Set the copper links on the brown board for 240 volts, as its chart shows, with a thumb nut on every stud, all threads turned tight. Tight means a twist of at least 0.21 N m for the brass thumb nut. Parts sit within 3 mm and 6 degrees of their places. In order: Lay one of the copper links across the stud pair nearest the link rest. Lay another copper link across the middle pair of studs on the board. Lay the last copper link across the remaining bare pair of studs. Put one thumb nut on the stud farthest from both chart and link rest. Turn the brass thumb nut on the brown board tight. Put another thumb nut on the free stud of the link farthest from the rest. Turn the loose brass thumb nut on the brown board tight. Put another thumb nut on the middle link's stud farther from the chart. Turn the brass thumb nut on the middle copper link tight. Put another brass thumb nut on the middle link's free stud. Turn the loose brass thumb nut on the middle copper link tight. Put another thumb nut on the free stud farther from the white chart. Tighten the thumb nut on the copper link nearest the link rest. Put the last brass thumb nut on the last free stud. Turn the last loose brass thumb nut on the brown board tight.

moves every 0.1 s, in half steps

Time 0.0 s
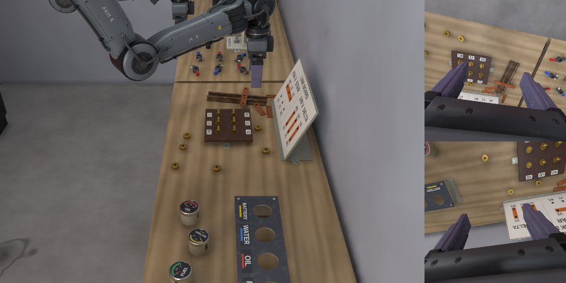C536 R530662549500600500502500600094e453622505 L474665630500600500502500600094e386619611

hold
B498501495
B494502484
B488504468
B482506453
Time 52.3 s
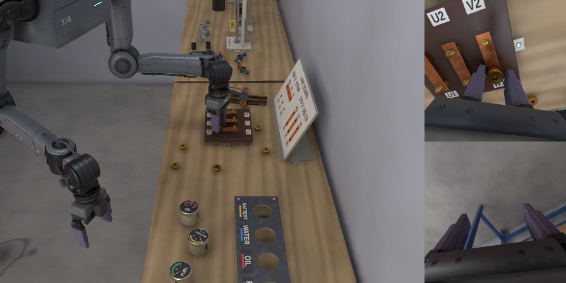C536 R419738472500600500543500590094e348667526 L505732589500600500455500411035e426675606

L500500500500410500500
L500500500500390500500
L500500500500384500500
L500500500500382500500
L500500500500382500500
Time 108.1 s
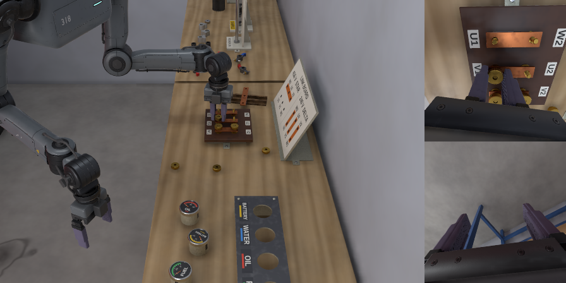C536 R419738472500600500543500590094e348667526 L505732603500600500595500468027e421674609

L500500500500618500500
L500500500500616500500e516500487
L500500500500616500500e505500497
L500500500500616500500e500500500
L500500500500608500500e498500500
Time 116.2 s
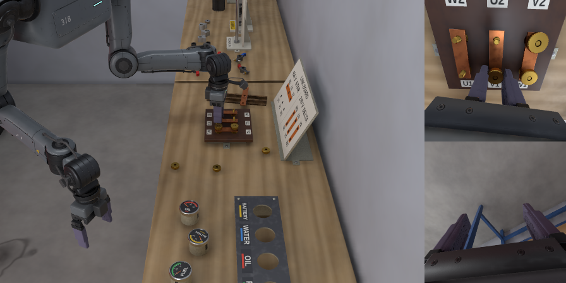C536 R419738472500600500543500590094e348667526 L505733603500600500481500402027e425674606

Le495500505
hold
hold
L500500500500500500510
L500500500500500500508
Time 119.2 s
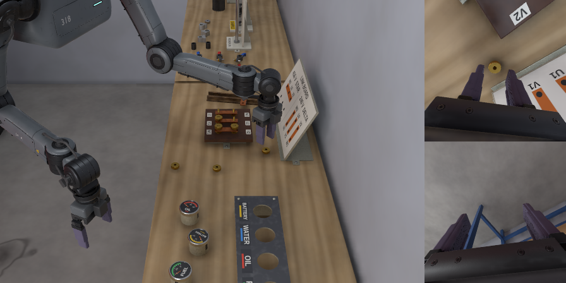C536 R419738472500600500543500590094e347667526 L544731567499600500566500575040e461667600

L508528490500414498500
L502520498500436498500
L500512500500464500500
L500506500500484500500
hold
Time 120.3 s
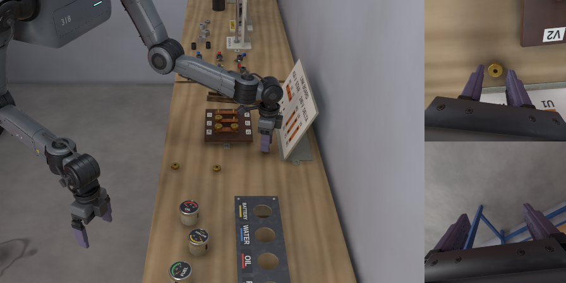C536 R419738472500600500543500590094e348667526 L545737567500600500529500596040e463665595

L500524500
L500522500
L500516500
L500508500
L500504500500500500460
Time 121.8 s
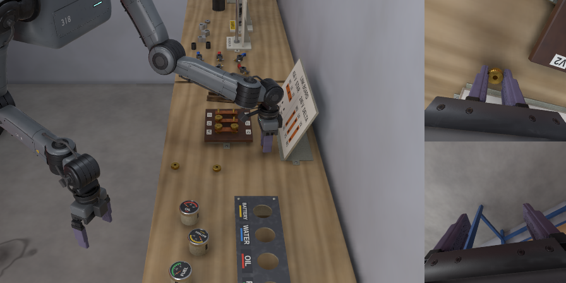C536 R419738472500600500543500590094e348667526 L544737567500600500480500598026e464664590

L488450519500392500500
L478448531500392502500
L469454547500390502500e503514553
L461464559500390502500e495524595
L451482569500392502500e483528614
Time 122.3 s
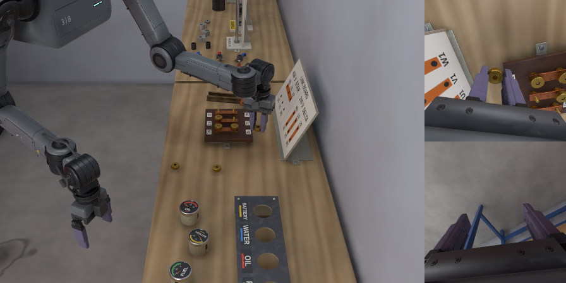C536 R419738472500600500543500590094e348667526 L537725578501600500405501532026e464666600

L447492570500392502500e469524608
L447498570500390502500e458520594
L451500569500390502500e450516576
L456502564500390500500e447514558
L460504555500390500500e447512541
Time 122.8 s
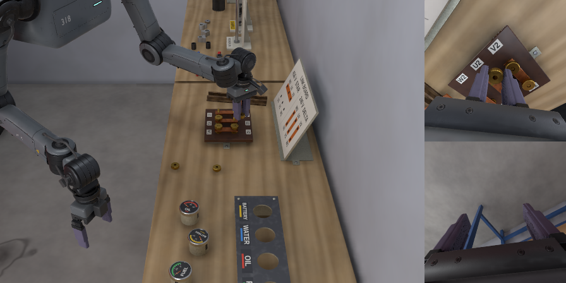C536 R419738472500600500543500590094e348667526 L523725597500600500424500435026e452671624

L468506543500390500500e452510524
L476506533500394500500e460508512
L486508521500410500500e469506498
L494512509500430500500e477506488
L498510502500456500500e489504488
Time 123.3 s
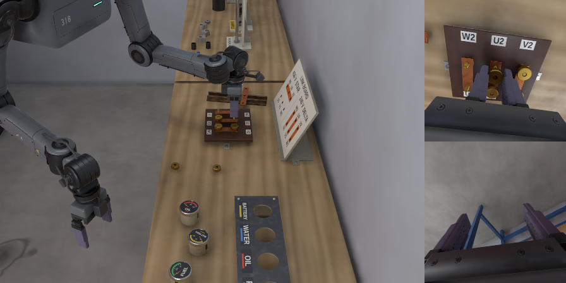C536 R419738472500600500543500590094e348667526 L519727603500600500497500400026e442674626

L500506500500480500500e496500493
hold
L500500500500498500500
hold
hold
hold
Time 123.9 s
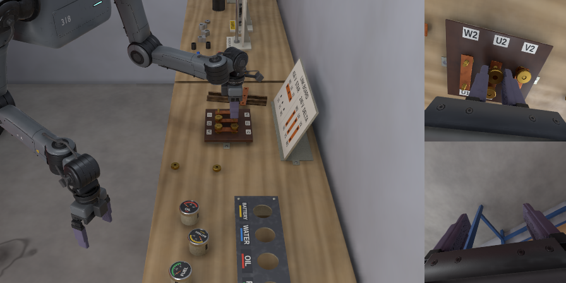C536 R419738472500600500543500590094e348667526 L519728603500600500502500400026e441674625

L502502500
L502504500
L500506500
L500508500
L500510500
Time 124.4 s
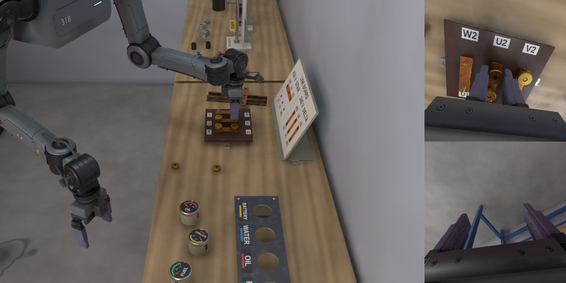C536 R419738472500600500543500590094e348667526 L519729603500600500502500400026e441674623

L500510500
L500510500
L500510500
L500510500
L500510500
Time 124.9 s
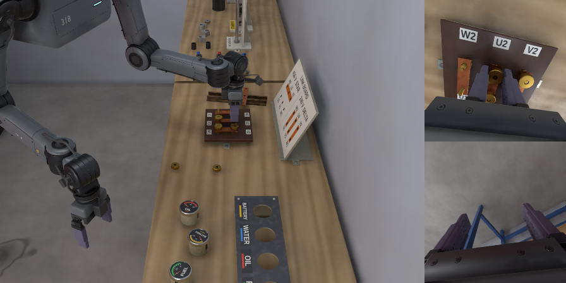C536 R418738472500600500543500590094e348667526 L519732603500600500502500400026e440674620

L500500500
hold
hold
hold
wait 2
L500500500500508500500
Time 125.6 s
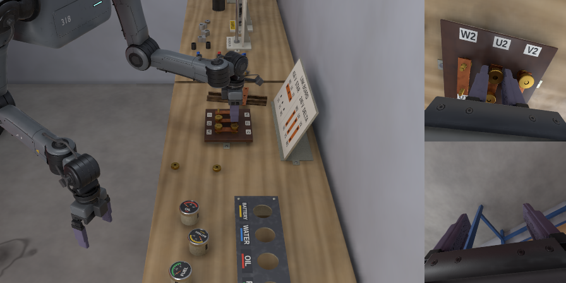C536 R419738472500600500543500590094e348667526 L519732603500600500502500400026e440674620

L500500500500546500500
L500502500500588500500
L500502500500610500500
L500502500500616500500
L500502500500618500500
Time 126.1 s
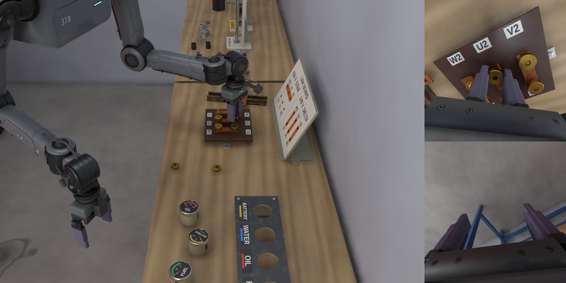C536 R418738472500600500543500590094e348667526 L519732603500600500431500428026e435675619

L500502500500618500500
L500502500500618500500
L500502500500618498500
L500502500500618498500
L500502502500618500500
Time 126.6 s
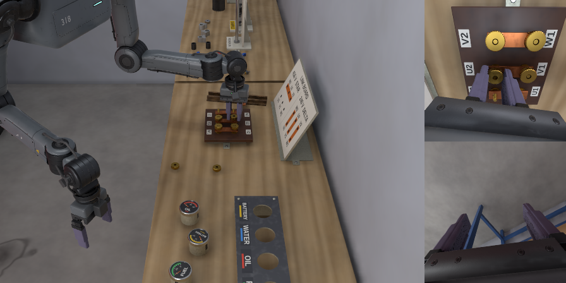C536 R418738472500600500543500590094e348667526 L519732603500600500405500531026e430675617

L500502502500618500500
L500502502500616500500
L500502502500616500500
L500502502500618498500
L500502502500618498500
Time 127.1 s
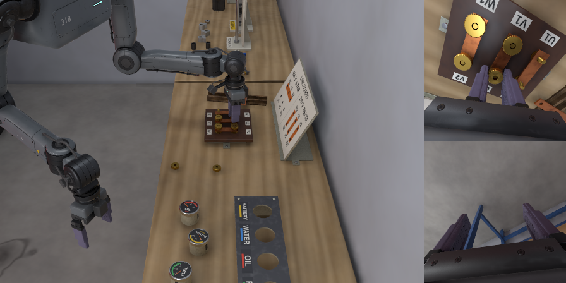C536 R419738472500600500543500590094e348667526 L519732603500600500486500599026e429675614

L500502502500618500500
L500502502500618500500
L500502502500618500500
L502502502502616500500
L502502502502616500500
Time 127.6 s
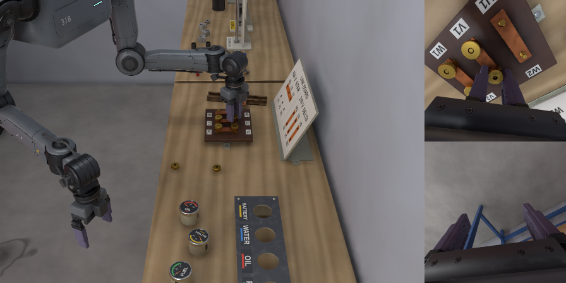C536 R419738472500600500543500590094e348667526 L519732603500600500577500564026e431675612

L502502502500618500500
L500502502500618500500e529498490
L500502500500616500500
L500502500500616500500
L502502500500618500500e515498501
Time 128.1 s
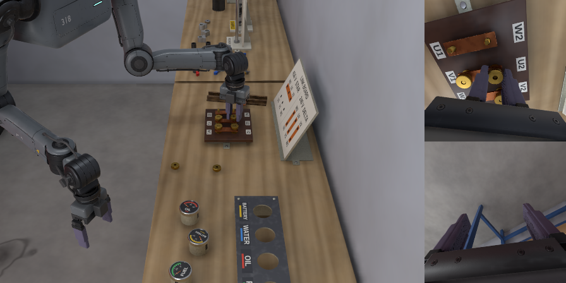C536 R419738472500600500543500590094e348667526 L519732603500600500586500450026e438674608

L502502500500618500500e503500505
L500502500500618498500e501502504
L500502500500616500500e500502502
L500502500500608500500e499500504
L500502500500592500510e499500506
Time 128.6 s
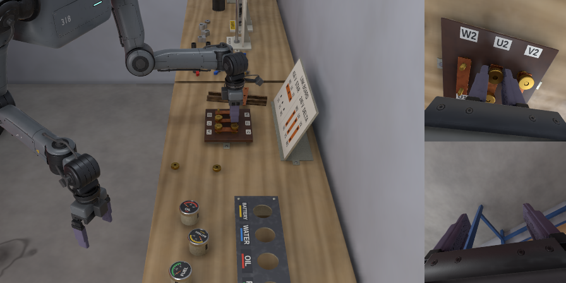C536 R419738472500600500543500590094e348667526 L519732603500600500495500400026e439674608

L500502500500556500509
hold
hold
hold
hold
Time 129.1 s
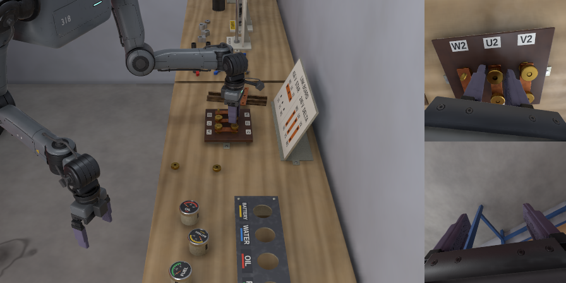C536 R419738472500600500543500590094e348667526 L519732603500600500471500404035e439674609

L502500500500492500500
L500500500500454500500
L500500502500410500500
L500500500500388500500
L500500500500384500500
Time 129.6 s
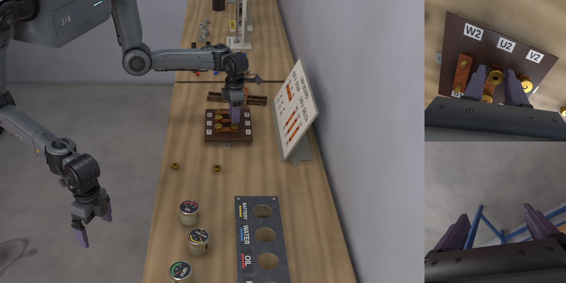C536 R419738472500600500543500590094e348667526 L519732603500600500516500401035e436675610

L500498500500384500500
L498498500500384500500
L500500500502382500500
L500500500502382500500
L500500500500382500500
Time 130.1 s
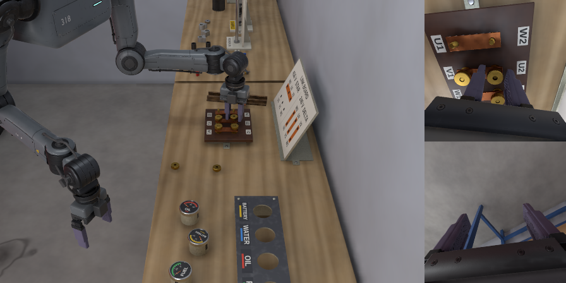C536 R419738472500600500543500590094e348667526 L519732603500600500598500482035e431675613

L500500500500384500500
L500500500500384500500
L502500500500382500500
L500500500500382500500
L500500500502384500500
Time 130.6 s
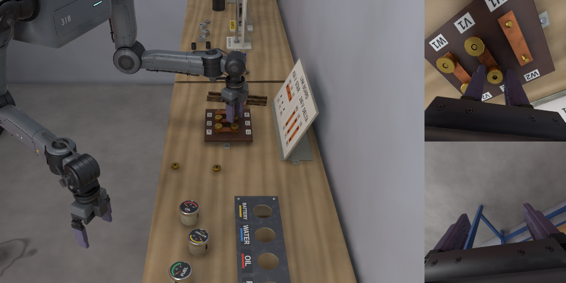C536 R419738472500600500543500590094e348667526 L519732603500600499559501581035e429675615

L500500500502384500500
L500500500500382500500
L500500500500382500500
L500500500500382500500
L500500500500382500500
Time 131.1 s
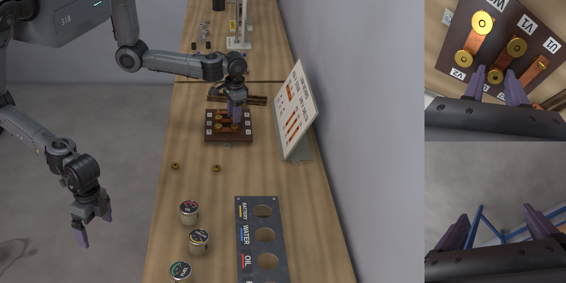C536 R419738472500600500543500590094e348667526 L519732603500600500453500588035e432675618

L500500500500382500500
L500500500500384500500e530498506
L500500500500384500500
L502498500500384500500
L500500500500382500500
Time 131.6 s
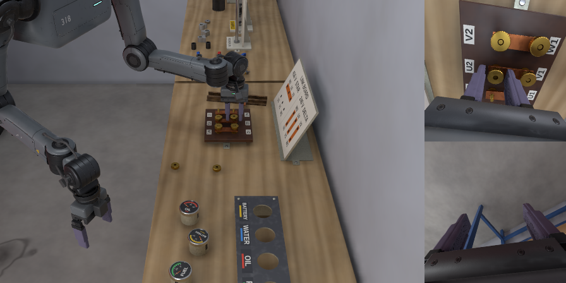C536 R419738472500600500543500590094e348667526 L519732603500600500400500497035e439674619

L500500502500382500500e513498503
L500500500500384500500e500500502
L498500500500384502500e498500502
L498500500500384500500e498500500
L500500500500390500500e500502500
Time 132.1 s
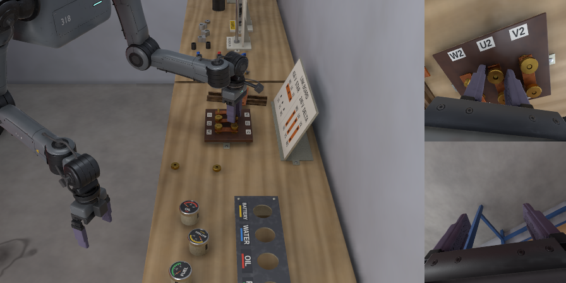C536 R419738472500600500543500590094e348667526 L519732603500600500459500409035e440674620

L500500498500406500465e498502500
L500500500500444500500
hold
hold
hold
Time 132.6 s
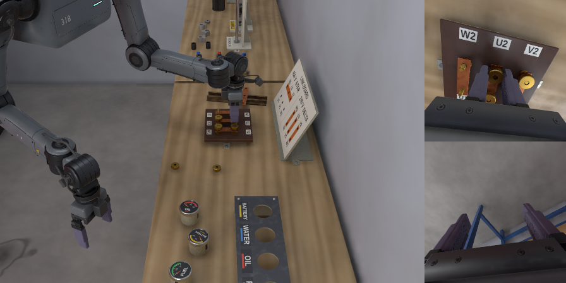C536 R419738472500600500543500590094e348667526 L519732603500600500502500400027e440674620

hold
L500500500500500500500
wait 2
L500500500500546500500
L500500500500594500500
L500500500500612500500
L500500500500618500500
